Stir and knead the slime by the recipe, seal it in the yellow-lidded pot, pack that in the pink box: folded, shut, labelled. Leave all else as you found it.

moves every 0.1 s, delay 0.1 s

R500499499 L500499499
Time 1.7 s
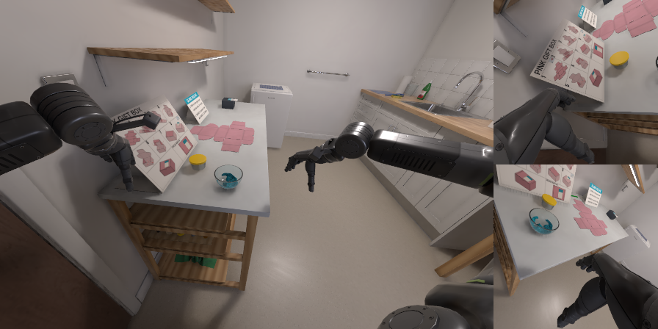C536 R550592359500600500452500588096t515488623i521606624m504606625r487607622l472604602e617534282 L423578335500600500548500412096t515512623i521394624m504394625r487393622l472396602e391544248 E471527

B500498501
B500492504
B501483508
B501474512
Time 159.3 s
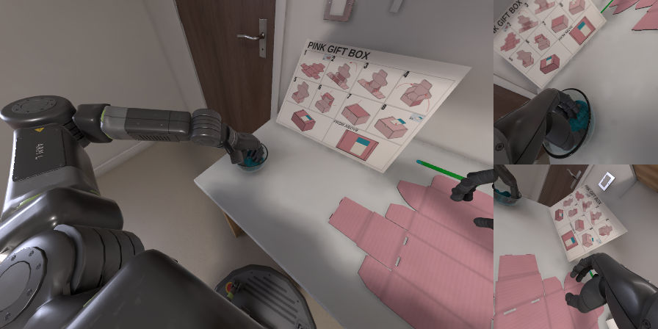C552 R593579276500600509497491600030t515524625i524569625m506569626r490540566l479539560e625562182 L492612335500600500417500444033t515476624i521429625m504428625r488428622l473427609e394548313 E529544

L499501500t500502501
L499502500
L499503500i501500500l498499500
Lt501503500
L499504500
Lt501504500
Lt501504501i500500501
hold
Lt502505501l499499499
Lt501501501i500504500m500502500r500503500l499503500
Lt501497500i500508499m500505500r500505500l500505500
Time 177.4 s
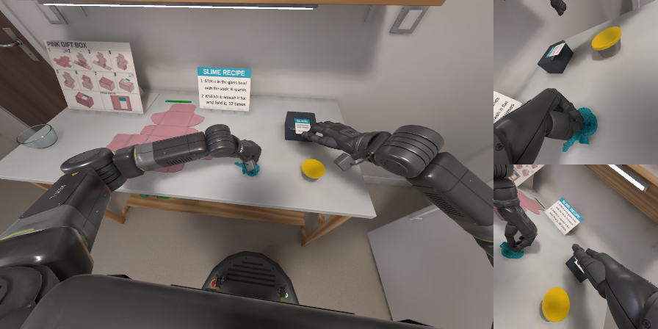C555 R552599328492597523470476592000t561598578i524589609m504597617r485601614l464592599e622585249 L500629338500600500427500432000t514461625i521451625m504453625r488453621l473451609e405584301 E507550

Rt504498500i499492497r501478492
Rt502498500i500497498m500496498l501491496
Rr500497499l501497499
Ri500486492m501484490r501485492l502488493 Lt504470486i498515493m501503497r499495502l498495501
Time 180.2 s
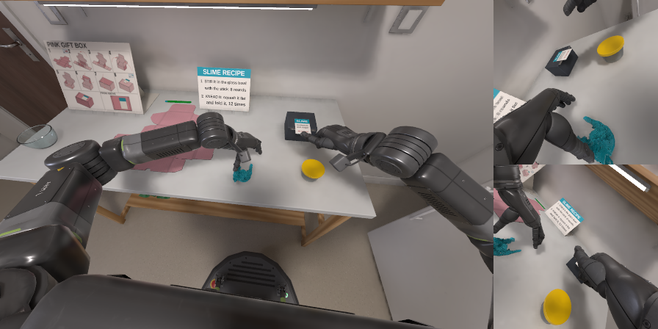C554 R546602330492597523470475592000t554600578i522551566m505550567r488547565l471545560e617589254 L492618338500600500425500434096t515512623i521394624m504393626r487393621l472397603e398577300 E507550

R444527512i500500498r500500498l500500499 L444489502500508500500
R444527511502500500500i500500498m500500498r500500498 L443491501500508500500
R445526511502500500500i500500498m500500498r500500498l500500499 L444491501499507500500
R445527511503500501500i501500498m500500498r500500498l500500499 L457493501500506500500
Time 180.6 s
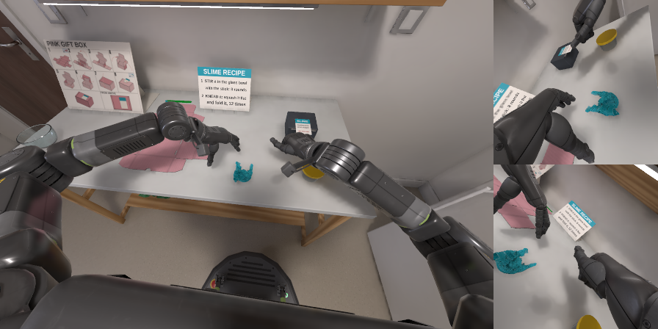C555 R524613334492596525470473592000t554600578i522550564m505550565r488547563l471545559e600602265 L470615339500600500418500443096t515512623i521394624m504393626r487393621l472397603e382570287 E507550

R445527511m500500497r500500498e454522517 L478495501500503500500
R446527511502500501500i500500498r500500498l500500499e455518515
R448527511503500500500i500500498m500500497r500500498e455516512
R458530508i500500498l500500499e463515503
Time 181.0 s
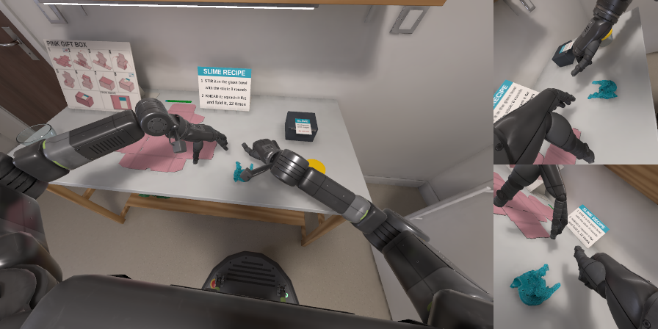C555 R501625340491596528470471591000t554600578i523549562m505549563r488547561l471545558e581610272 L464614339500600500416500445096t515512623i521394624m504393626r487393621l472397603e379569284 E507550

R475534504i500500498m500500497r500500498l500500499e478513495
R491532501501500501500i500500498e492510490
R500526500m500501497r500500498l500500499e499508490
R502518500i500501498m500501497e500506493
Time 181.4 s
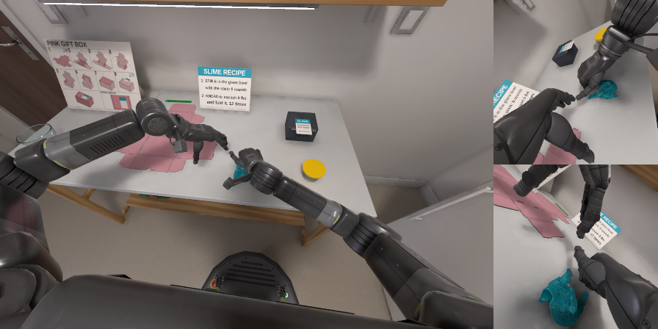C555 R494638341491595529470469590000t554600578i523548561m505548561r488547559l471545557e575615269 L464614339500600500417500445096t515512623i521394624m504393626r487393621l472397603e379569284 E507550

R502515499i500501498r500500498l500500499e500505495
R501511499m500501497e500503496
Ri500501498m500501497r500500498l500500499
Ri500501498
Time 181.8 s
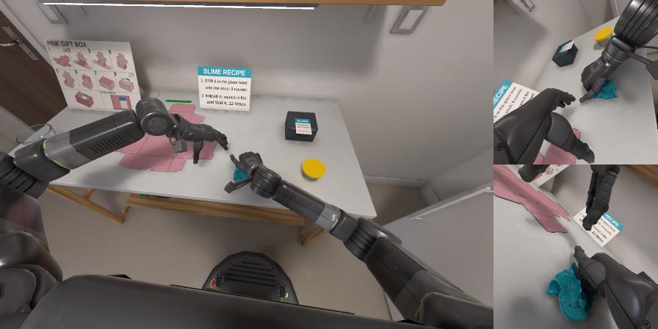C555 R494641342491595530470468590000t554600578i523548560m505547559r488546558l471545556e575616268 L464613339500600500417500445096t515512623i521394624m504393626r487393621l472397603e379569284 E507550

Rr500501498
R502493498i500501498m500501497r500501498l500500499
R503473498i500501498
R510456498m500501497r500501498
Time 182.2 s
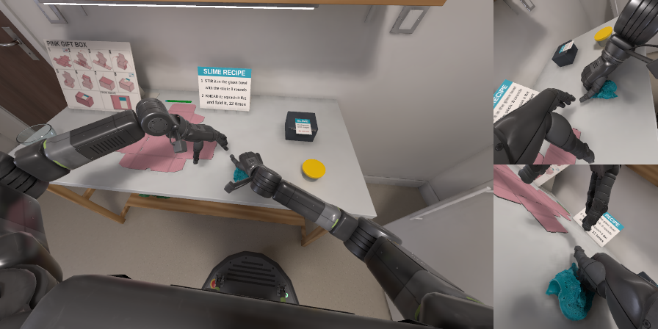C555 R494637341491595530470469590000t554600578i523548559m505546558r488545557l471545555e575615269 L464614339500600500417500445096t515512623i521394624m504393626r487393621l472397603e379569284 E507550

R522455494i501501498m500501497r500501498l500500499
R536464491i501501498e531485501
R545470490m500501497r499501498e539484495
R549473489i500501498l500500499e542483490
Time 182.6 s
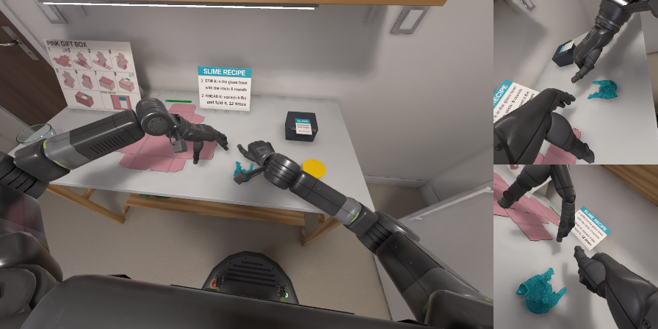C555 R507621338491595530470469590000t554600578i523547557m505546556r488545556l471545554e587609270 L464614339500600500417500445096t515512623i521394624m504393626r487393621l472397603e379569284 E507550

R549473489i500501498m500501497r500501498e542481486
R538479491r500501498
R519489495m500501497l500500499
Rr500501498
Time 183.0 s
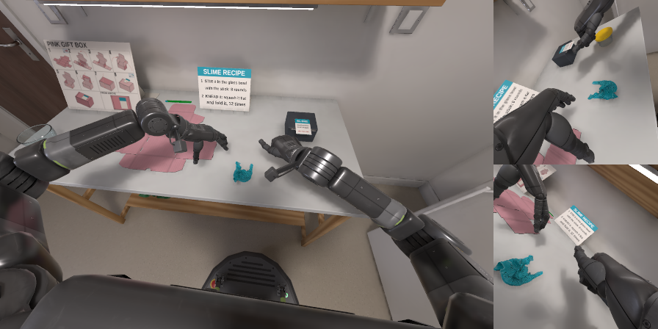C555 R521614335491595530470469590000t554600578i523546556m505545554r488544555l471545553e599603265 L464614339500600500417500445096t515512623i521394624m504393626r487393621l472397603e379569284 E507550

Rr500501498
Rm500502499
Rr500501498l500500499
R501499499r500501498
R502499499 L502499498
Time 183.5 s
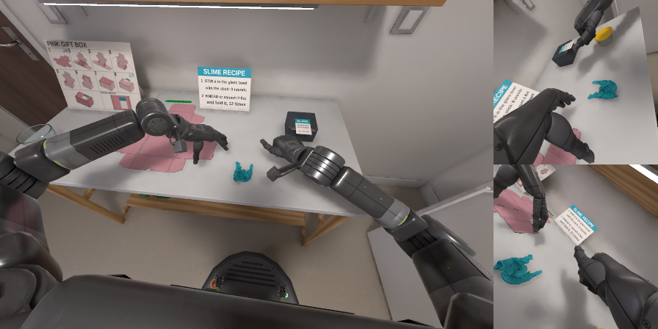C555 R521614335491595529470469590000t554600578i523546556m505545553r488544553l471545552e599603265 L464614339500600500417500445096t515512623i521394624m504393626r487393621l472397603e379569284 E507550

Rr500501498
Rl500500499 L501499499
Rr500501498
hold
R503499497r500501498 L504499498
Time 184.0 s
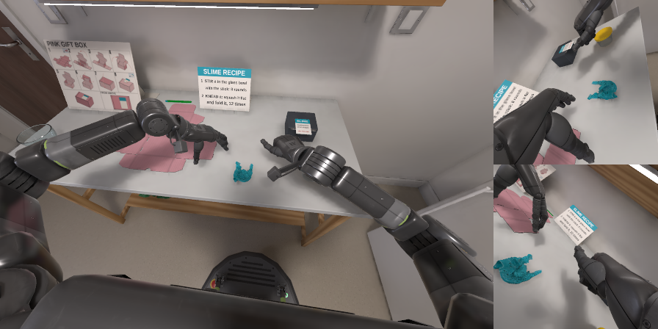C555 R522614335491595529470469590000t554600578i523546556m505545553r488543552l471544551e600603265 L464614339500600500417500445096t515512623i521394624m504393626r487393621l472397603e379569284 E507550

R512499489 L523502494
R523499481r499501498l500500499 L544504488e523508524
R529500476500501501500 L556505485
R528499477r500501498 L555506486500501500500
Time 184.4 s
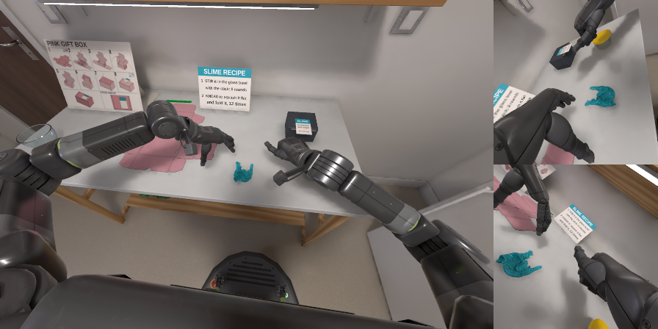C555 R528613330491595530470469590000t554600578i523546556m505545553r488543551l471544551e608601257 L476615336500600500417500445096t515512623i521394624m504393626r487393621l472397603e387572292 E507550

R516499485r500501498 L544511488
R506499494r500501498 L532517491
Rr500501498l500500499 L516525495
Rr500501498 L505527498
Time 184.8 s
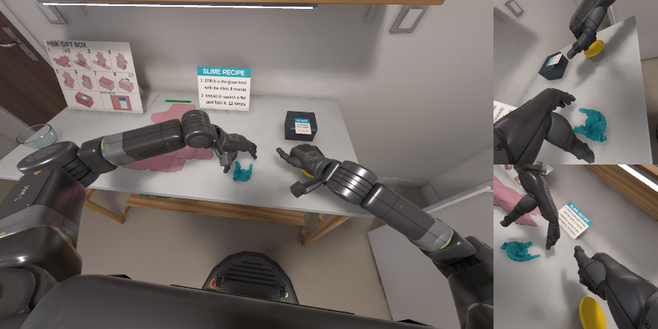C555 R533613325490595530471469591000t554600578i523546556m505545553r488542549l471544550e611600252 L493621332500600499416499446096t515512623i521394624m504393626r487393621l472397603e397578298 E507550

Rr500501498 L500519499
hold
Rr500501498
hold
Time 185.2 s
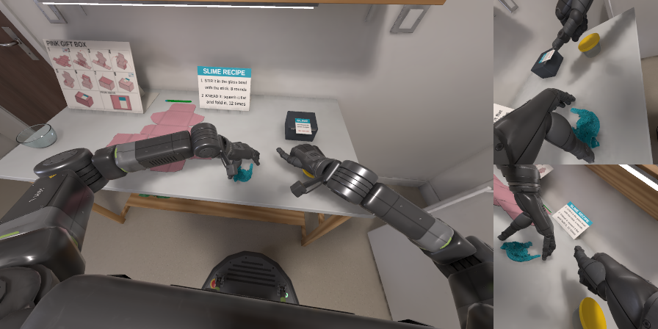C555 R533613325490595529471469591000t554600578i523546556m505545553r488542548l471544550e611600253 L493627332500600500416500446096t515512623i521394624m504393626r487393621l472397603e397581297 E507550

hold
hold
R499499499
L499499500
R499499499
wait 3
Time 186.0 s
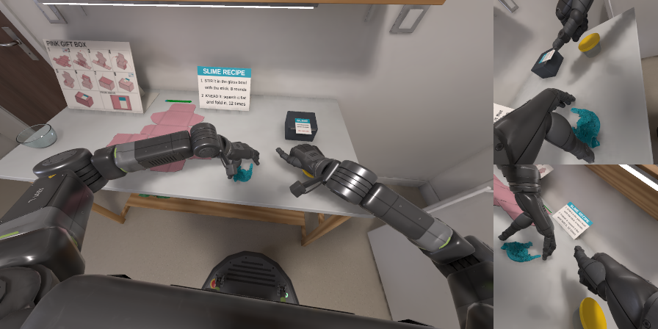C555 R533613325490595529471469591000t554600578i523546556m505545553r488542547l471544550e611600253 L493627332500600500416500446096t515512623i521394624m504393626r487393621l472397603e397581297 E507550

L500504499t500495501i500505501m500506499r500506500l500505503
L500508499t500489501i500511501m500512499r500511500l500509505
L500507498t500489501i500513501m500512500r500512500l500510505
L500502499501499500500t500487500i500512500m500512500r500512500l500510504
Lt500488500i500512500m500513500r500512500l500510502
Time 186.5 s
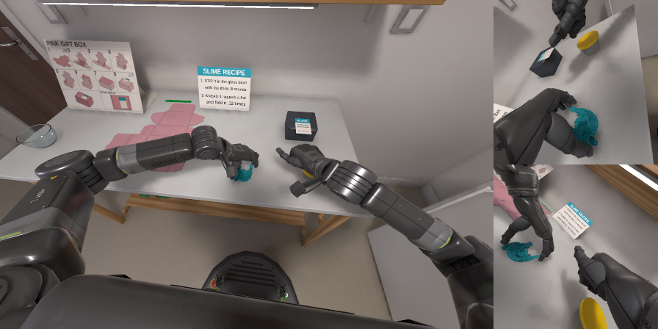C555 R533613325490595529471469591000t554600578i523546556m505545553r488542547l471544550e611600253 L493630332500600500416500446081t515502624i521406625m504405625r487405622l472406608e397582297 E507550

Lt500487500i500512500m500512500r500512500l500512501
Lt500487500i500512500m500512500r500512500l500510500
Lt500488500i500512500m500512500r500512500l500510499
Lt500489500i500512500m500512500r500512500l500510500
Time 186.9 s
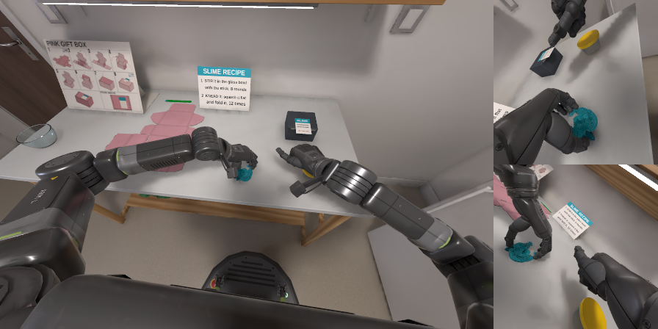C555 R533613325490595529471469591000t554600578i523546556m505545553r488542547l471544550e611600253 L493630332500600500417500445052t515488624i521421625m504420625r487420622l473421609e397582297 E507550

Lt500490500i500505500m500510500r500505500l500504500
Lt500491500i500506500m500505500r500505500l500504500
Lt500497500i500503500m500503500r500503500
Li500501500m499500500r500504500
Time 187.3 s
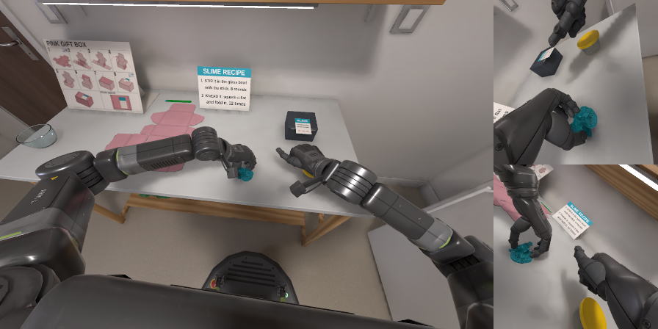C555 R533613325490595529471469591000t554600578i523546556m505545553r488542547l471544550e611600253 L493630332500600500417500445033t515478625i521429626m504431625r487429622l473428609e397582297 E507550

Lt501490498i500506499m500504500r500507500l500506500
Lt502480495i500511497m500506498
Lt502478494i500512497m500507498r500505500l500505500
Lt501488497i500508498m500505499r500504500l500504500
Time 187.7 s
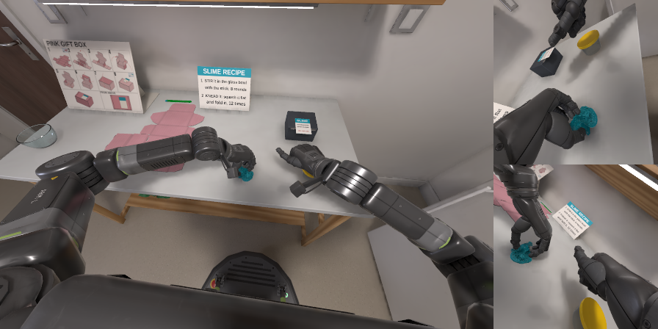C555 R533613325490595529471469591000t554600578i523546556m505545553r488542547l471544550e611600253 L493630332500600500417500445017t516467622i521437624m504435624r487436622l473434609e397582297 E507550

Lt500498500i500502500r500504500
Lt499504502r500504500l500503500
Lt499505502i500500501l500503500
Lt499504502m500501501r500503500l500503500
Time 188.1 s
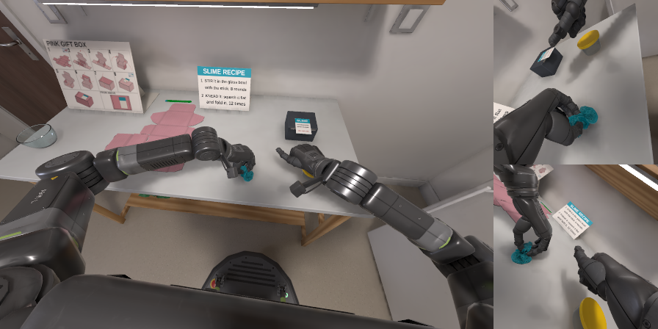C555 R533613325490595529471469591000t554600578i523546556m505545553r488542547l471544550e611600253 L493630332500600501417500445011t516464622i521439624m504438624r487440622l473438609e397582297 E507550

Lt500503501
Lr500502500l500502500
Lm500502500r500502500l500502500
Lt500501500
hold
hold
L499500499
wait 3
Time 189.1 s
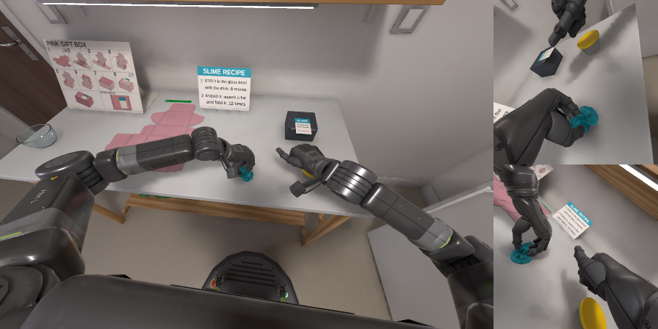C555 R533613325490595529471469591000t554600578i523546556m505545553r488542547l471544550e611600253 L493630332500600501417500445015t515469624i521439625m504439625r487444622l473442609e397582297 E507550

Lt500504501i500496501m500496501r500496501l499496501
Lt499520503i500480504m500482503r499481504l498485502
Lt500533502i500466502m500466503r500464503l498464498
Lt500535499i500463499m500463500r501461500l498464495
Lt501526496i500470494m500469497r501473498l501472492
Li500486496m500478496r501485497l502487494
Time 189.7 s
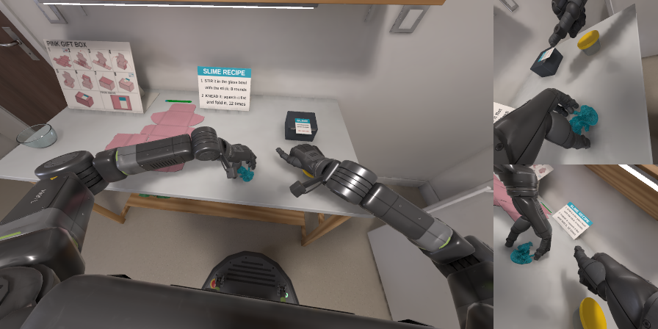C555 R533613325490595530471469591000t554600578i523546556m505545553r488542547l471544550e611600253 L493630332500600501417500445084t515503626i521403627m504405628r488406625l470405607e397582297 E507550

Lt500506498m500484495r500491497l502493496
Lm500497499
Lm500503501
hold
